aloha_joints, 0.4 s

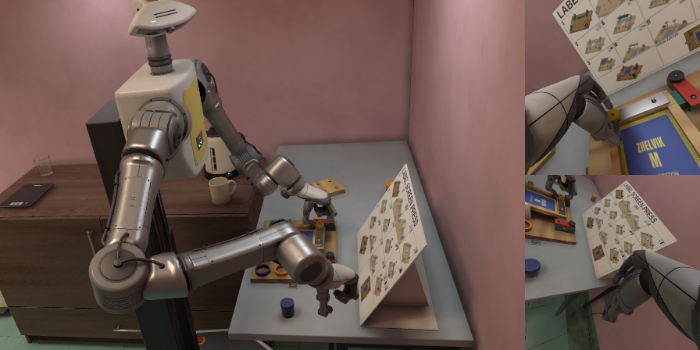R joints -9 70 -7 121 75 -51 -18, 465 -442 151, 0 0 -100, 74 67 0, 17, tips 16 27 122, 17 75 123, 7 47 80, -11 43 71. L joints 18 18 -65 116 -12 -95 73, 459 15 78, 0 -2 -100, -100 -6 0, 16, tips 16 -28 122, 17 -74 124, 7 -47 80, -11 -44 71. Torso joints 909. Base. Camera 399 -1259 922, -7 89 -45, 99 3 -11
[0.321, 0.311, -1.134, 2.023, -0.202, -1.662, 1.281, 0.16, 0.016, -0.028, 0.122, 0.017, -0.074, 0.124, 0.007, -0.047, 0.080, -0.011, -0.044, 0.071, -0.162, 1.215, -0.116, 2.107, 1.312, -0.898, -0.316, 0.17, 0.016, 0.027, 0.122, 0.017, 0.075, 0.123, 0.007, 0.047, 0.080, -0.011, 0.043, 0.071, 0.909, 0.000, 0.000, 0.000]

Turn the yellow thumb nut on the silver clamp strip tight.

[0.307, 0.236, -1.129, 1.962, -0.287, -1.769, 1.388, 0.15, 0.015, -0.028, 0.122, 0.017, -0.073, 0.124, 0.007, -0.047, 0.080, -0.011, -0.044, 0.071, -0.162, 1.214, -0.118, 2.109, 1.309, -0.898, -0.313, 0.17, 0.016, 0.028, 0.122, 0.017, 0.075, 0.123, 0.007, 0.047, 0.080, -0.011, 0.043, 0.071, 0.910, 0.000, 0.000, 0.000]
